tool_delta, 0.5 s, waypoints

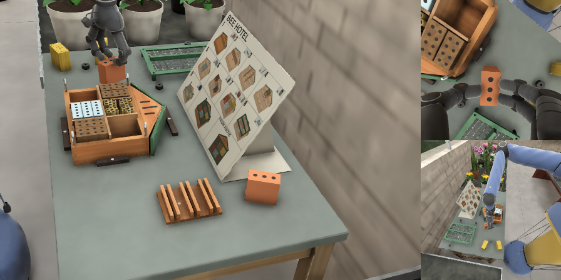R -253 657 1250, 1 100 -1, -75 2 66, 29, tips 0 -28 159, 15 23 161, -15 23 161. Base. Camera 754, 4 60 80, 100 -7 0

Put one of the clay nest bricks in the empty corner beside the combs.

R565477441500498443485t500514493i500489495m500489495 B500500500
